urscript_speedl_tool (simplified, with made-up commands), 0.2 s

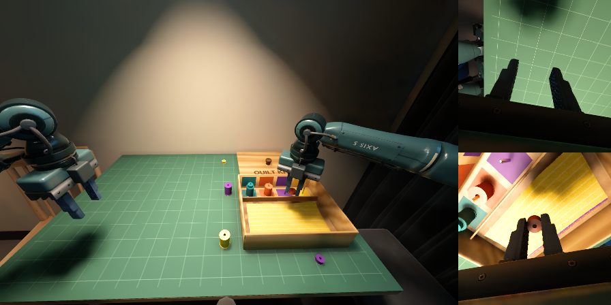R 202 350 353, 1 100 -1, 86 -1 -51, 19. L -340 293 249, 0 100 -1, -3 1 100, 44. Base. Head -1 31. Camera 1259, 0 52 86, 100 0 0

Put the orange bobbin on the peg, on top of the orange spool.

right: speedl(in_tool([0.071, -0.146, 0.001, 0.04, -0.01, -0.07]), a=5)
right: rq_move(218)
left: speedl(in_tool([0.000, 0.000, 0.000, 0.00, 0.00, 0.00]), a=5)
left: rq_move(152)
set_base([0.000, 0.000, 0.00])
set_head([0.00, 0.00])
